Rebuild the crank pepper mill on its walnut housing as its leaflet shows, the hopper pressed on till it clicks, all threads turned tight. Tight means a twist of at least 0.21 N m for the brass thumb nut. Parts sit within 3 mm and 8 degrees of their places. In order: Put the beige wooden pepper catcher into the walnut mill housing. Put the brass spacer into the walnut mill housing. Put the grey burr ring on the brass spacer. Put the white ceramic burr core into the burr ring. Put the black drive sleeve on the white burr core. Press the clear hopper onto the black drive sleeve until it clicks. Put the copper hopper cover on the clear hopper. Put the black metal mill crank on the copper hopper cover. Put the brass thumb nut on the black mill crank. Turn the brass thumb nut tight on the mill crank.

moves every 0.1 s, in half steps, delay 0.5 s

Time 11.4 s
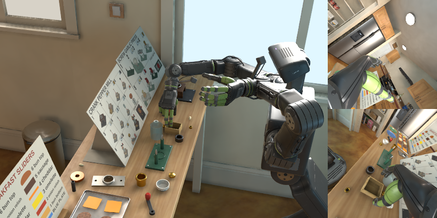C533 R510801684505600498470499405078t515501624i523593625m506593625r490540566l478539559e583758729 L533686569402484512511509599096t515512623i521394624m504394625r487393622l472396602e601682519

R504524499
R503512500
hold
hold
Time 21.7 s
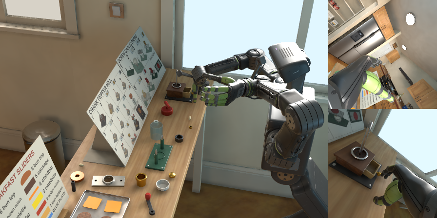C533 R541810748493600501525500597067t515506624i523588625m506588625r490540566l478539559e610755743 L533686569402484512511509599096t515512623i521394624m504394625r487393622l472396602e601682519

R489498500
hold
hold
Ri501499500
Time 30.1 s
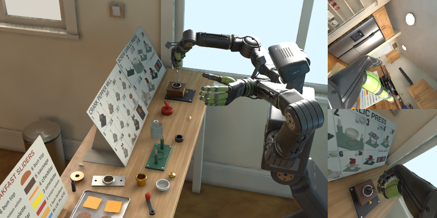C533 R518774765498600499464501593007t515536624i524558625m506557625r490543556l478542552e604736739 L533686569402484512511509599096t515512623i521394624m504394625r487393622l472396602e601683519

hold
R503502497
R504508496
R504510496
R502508496e503496500
R503506497
R500504497
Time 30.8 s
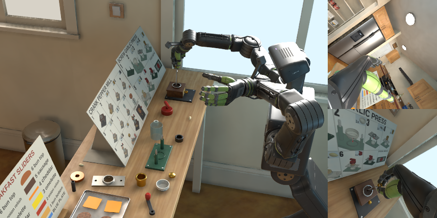C533 R518774764498600499464501593007t515536624i524558625m506557625r490543556l478542552e604736739 L533686569402484512511509599096t515512623i521394624m504394625r487393622l472396602e601683519

R501504499
hold
hold
hold
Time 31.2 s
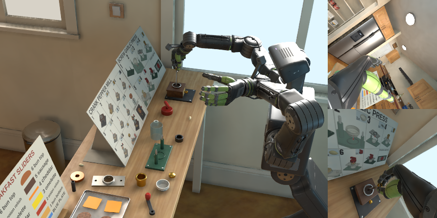C533 R518777764498600499464501593007t515536624i524558625m506557625r490543556l478542552e604736740 L533686569402484512511509599096t515512623i521394624m504394625r487393622l472396602e601683519

R502514496
R502534496
R501550499t502508498
R501556499
R500556497
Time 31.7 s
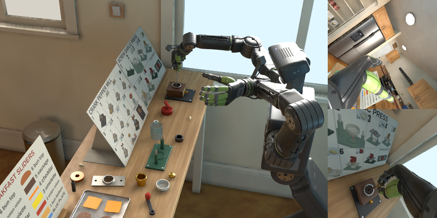C533 R518778764498600499464501593007t515536624i524558625m506557625r490543556l478542552e604736740 L533686569402484512511509599096t515512623i521394624m504394625r487393622l472396602e601683519

R500550497
R500540497
R502530496
R500520497
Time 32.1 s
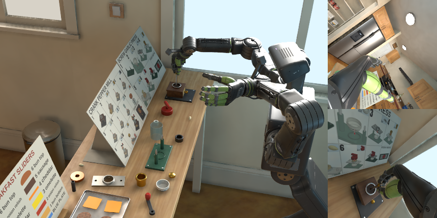C533 R518784764498600499464501593007t515536624i524558625m506557625r490543556l478542552e605739740 L533686569402484512511509599096t515512623i521394624m504394625r487393622l472396602e601683519

R501512499
R501504499
hold
hold
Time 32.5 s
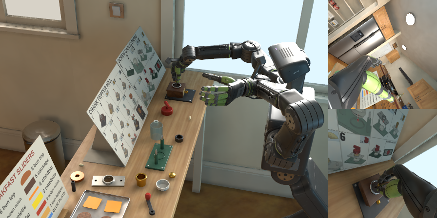C533 R518796764499600499464501593007t515536625i524558625m506557625r490543556l478542552e605743741 L533686569402484512511509599096t515512623i521394624m504394625r487393622l472396602e601683519

hold
Rt500504499i499498500m500498500
Rt499500500i500499500m500499500
Rt500498500i500502500m500502500
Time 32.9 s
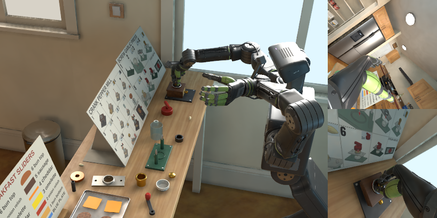C533 R518799764498600499464501593007t515536625i524558625m506557625r490543556l478542552e605745741 L533686569402484512511509599096t515512623i521394624m504394625r487393622l472396602e601683519

Rt500496500i500504500m500504500
Rt500490499i500511499m500511499r500499502l500500502
Rt500479499i500521499m500522499r500498504l501498503
Ri500517500m500519500r500499503l500499503
Rt500486500m500512500r500499507l501498505
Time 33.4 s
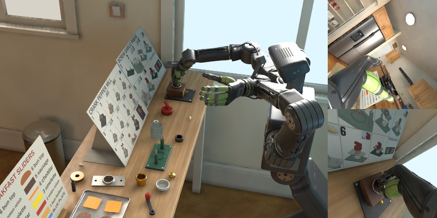C533 R518799764498600499464501593008t515535625i524559626m506557626r490543556l478542552e605745741 L533686569402484512511509599096t515512623i521394624m504394625r487393622l472396602e601683519

Rt500496500
Rr500499505l501499504
hold
hold
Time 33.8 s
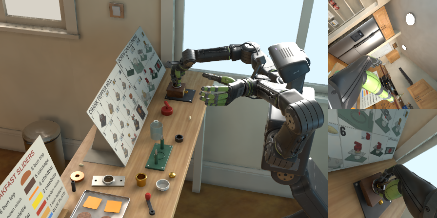C533 R518799764498600499464501593037t515521624i524574625m506573625r490541559l478541554e605744741 L533686569402484512511509599096t515512623i521394624m504394625r487393622l472396602e601683519

hold
hold
R500490497e499490499
R500480497500498500500
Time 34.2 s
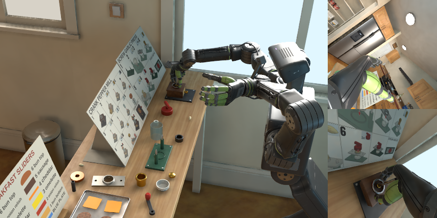C533 R518799764498600499464501593052t515513624i524580626m506580625r490540566l479539559e605745741 L533686569402484512511509599096t515512623i521394624m504394625r487393622l472396602e601683519

R501464499
R503450497
R501434499
R500422497
R500416492500498500500
R502416482499496501500e502472496
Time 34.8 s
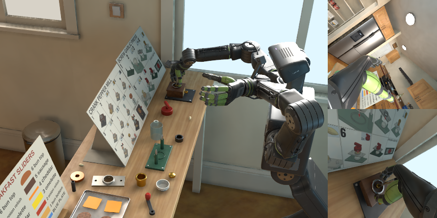C533 R518797764499600499463501593052t515513624i524580626m506580625r490540566l479539559e605743741 L533686569402484512511509599096t515512623i521394624m504394625r487393622l472396602e601683519

R502432456498488504500e513474499
R502456418497476508500e524486505
R505478393496470510500e527498508
R505490381493468510500e520500506
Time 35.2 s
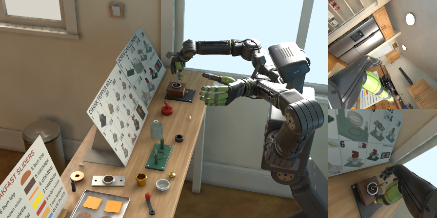C533 R518783764498600499463501593052t515514624i524580626m506580625r490540566l479539559e605738740 L533686569402484512511509599096t515512623i521394624m504394625r487393622l472396602e601683519

R506498376493466510500
R503504376491466508500
R504512377489466508500 L500500497
R503516378489466508500
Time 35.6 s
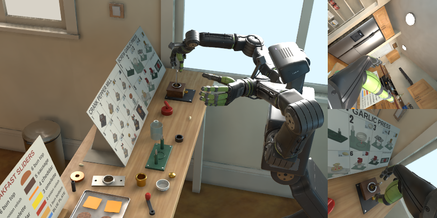C533 R518771755495600497454500589052t515514624i524580626m506580625r490540566l479539559e608735740 L533686569402484512511509599096t515512623i521394624m504394625r487393622l472396602e601683519

R503520378490466510500e490506498
R503526378490466507500e482502495
R504534383489466505500e479506495
R503542387487466507500e475512494
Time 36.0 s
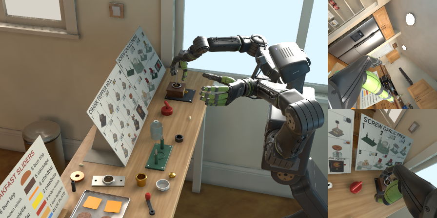C533 R519771729489599491434500575052t515514624i524580626m506580625r490540566l479539559e611736742 L533686569402484512511509599096t515512623i521394624m504394625r487393622l472396602e601683519

R501552394487466507500
R502562404487466504500
R500570422489468503500
R500572445490472504500
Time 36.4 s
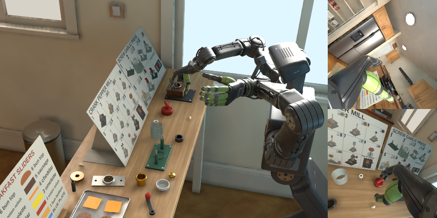C533 R519775703487597481417499556052t515514624i524580626m506580625r490540566l479539559e608737741 L533686569402484512511509599096t515512623i521394624m504394625r487393622l472396602e601682519

R501566463491478503500
R502554479493484501500e493522498
R500536489496490501500 Le500500500
R499514496497496503500
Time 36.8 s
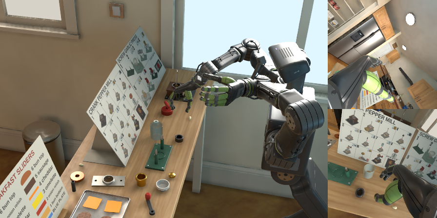C533 R519786680489595470406500534052t515514624i524580626m506580625r490540566l479539559e602741740 L533686569402484512511509599096t515512623i521394624m504394625r487393622l472396602e601682519

R501504499
hold
hold
hold
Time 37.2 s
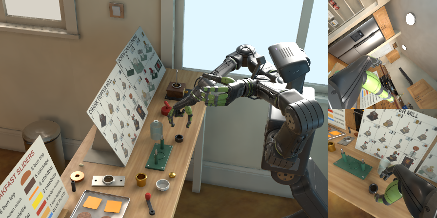C533 R519800670494593463401500517052t515514624i524580626m506580625r490540566l479539559e599748739 L533686569402484513511509599096t515512623i521394624m504394625r487393622l472396602e601682519

hold
R500500503e499492499
Le500500500
hold
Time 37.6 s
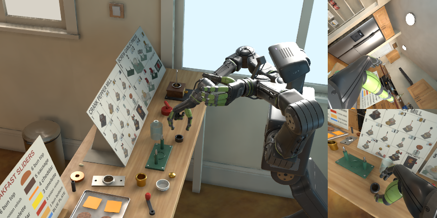C533 R519802670493592462401499515052t515514624i524580626m506580625r490540566l479539559e599749739 L533686569402484512511509599096t515512623i521394624m504394625r487393622l472396602e601682519

hold
hold
R500516492
R499532484
R498536483
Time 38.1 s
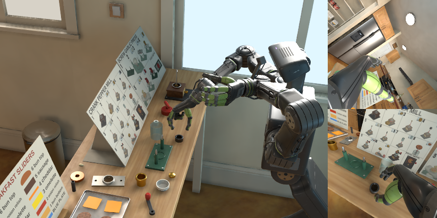C533 R519803670493592462401499515052t515514624i524580626m506580625r490540566l479539559e599748739 L533686569402484512511509599096t515512623i521394624m504394625r487393622l472396602e601682519

R497532486
R500528489
R502522490
R502512493
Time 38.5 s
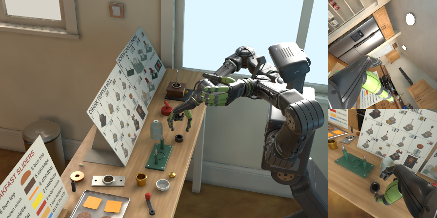C533 R519806669493592462401499515052t515514624i524580626m506580625r490540566l479539559e598751738 L533686569402484512511509599096t515512623i521394624m504394625r487393622l472396602e601682519

hold
hold
hold
Rt500505500i500495499m500496500
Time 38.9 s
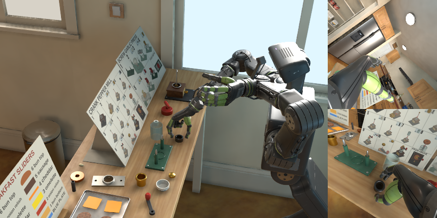C533 R518812666493592462401499515052t515514624i524580626m506580625r490540566l479539559e595754737 L533686569402484512511509599096t515512623i521394624m504394625r487393622l472396602e601682519

hold
Rt500505500i500495500m500496500
Rt500504500i500496500m500496500
Rt500504500i500496500m500496500
Ri500495500m500496500
Rt500504500i500496500m500496500
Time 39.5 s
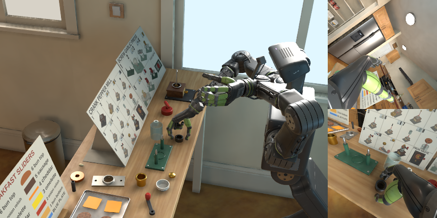C533 R518813666493592462401499515050t515514624i524579626m506579625r490540566l479539559e595755737 L533686569402484512511509599096t515512623i521394624m504394625r487393622l472396602e601682519

Rt500504500i500496500m500496500
Rt500499500i500501500m500496500
Rt500503500i499499500m500499500
Rt500509498i499496499m500497499r500500498l500500498
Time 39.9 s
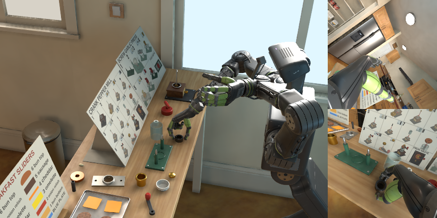C533 R518813666493592462401499515037t515521624i524572625m506573625r490540566l479539559e595755737 L533686569402484512511509599096t515512623i521394624m504394625r487393622l472396602e601682519

Rt501515497i499493499m500495498r500500497
R500494500l501500497
R500484500t501514497i499492499m500493498r500500497e499482501
R500470508500504500500t501514497r500500497l501501497e506478503 Le500500500
R502462523500508500500i499492498
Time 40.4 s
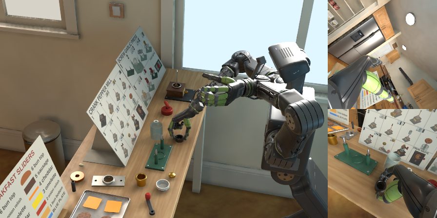C533 R518813666493592462401499515034t515522624i524570625m506571625r490540565l479539559e595755737 L533686569402484512511509599096t515512623i521394624m504394625r487393622l472396602e601682519

R501454541500514500500r500500497l500500498
R502454557500520500500r500501497l500500498
R501448571500526500500
R502448584500528500500
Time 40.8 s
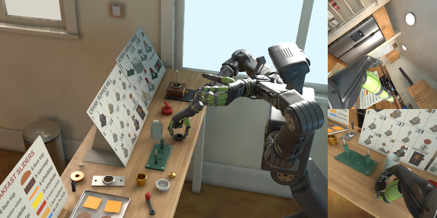C533 R518810667493592462401499516032t515523624i524569626m506570625r490540562l479539556e595752737 L533686569402484512511509599096t515512623i521394624m504394625r487393622l472396602e601683519

R501448591500528500500r500501498l500501498
R501450593500530500500
R501454596501530499500e542486509
R501458596501530499500e537486506
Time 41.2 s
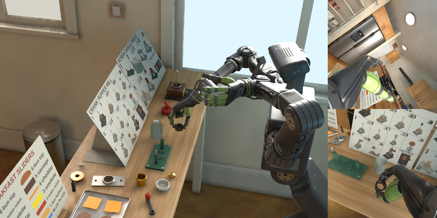C533 R518802676488592463404499528031t515523624i524569625m506570625r490541559l479540553e601749740 L533686569402484512511509599096t515512623i521394624m504394625r487393622l472396602e601682519

R501460596500530500500r500502499l500501500e537492506
R501462596500530500500e528492503
R501462599501530501500
R499464600503530500500
